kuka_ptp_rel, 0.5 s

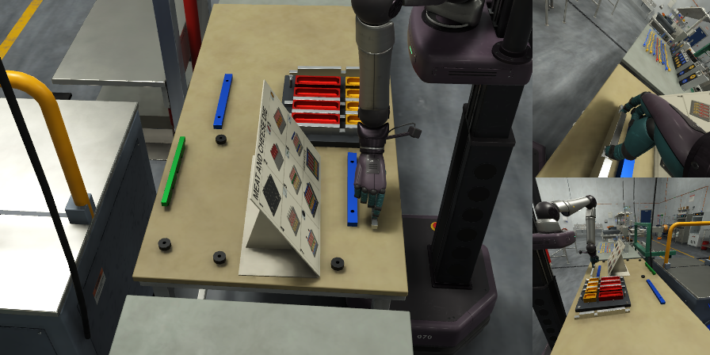R joints -52 75 -4 117 -35 -50 -5, 226 311 886, 0 0 -100, 0 100 0, 45, tips 16 4 125, 15 83 125, 7 43 69, -10 40 61, -21 40 55. Torso joints 930. Base. Camera 363 1426 2058, 9 -71 -70, -100 -9 -3

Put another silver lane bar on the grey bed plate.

PTP_REL {A1 8.27, A2 -12.30, A3 -4.73, A4 6.07, A5 -24.78, A6 2.40, A7 4.44}
GRIP(30.0)
SET_middle({middle_x 0.0, middle_y 0.6, middle_z -5.1})
SET_ring({ring_x 0.2, ring_y 0.4, ring_z -2.8})
SET_little({little_x -0.7, little_y -0.2, little_z -1.9})
SET_torso({t1 1.6})
